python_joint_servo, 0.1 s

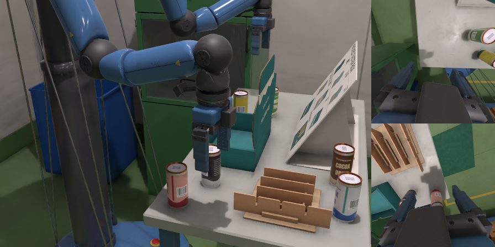R joints 5 20 87 0 -107 -5, 549 -258 1013, 0 0 -100, 0 -100 0, 94. L joints 47 13 103 0 -115 -47, 365 516 1046, 0 1 -100, 0 -100 -1, 94. Torso joints 845. Base. Camera 894 -956 1447, -46 78 -42, 87 50 -2
right.servo_j([0.083, 0.348, 1.512, 0.001, -1.860, -0.082])
right.gripper.move(0.094)
left.servo_j([0.813, 0.221, 1.793, 0.000, -2.010, -0.813])
left.gripper.move(0.094)
torso.move(0.845)
base.move(0.000, 0.000, 0.000)

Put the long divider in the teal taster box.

right.servo_j([0.086, 0.347, 1.514, 0.002, -1.860, -0.085])
left.servo_j([0.811, 0.217, 1.801, -0.001, -2.014, -0.812])
base.move(0.028, 0.004, 0.044)
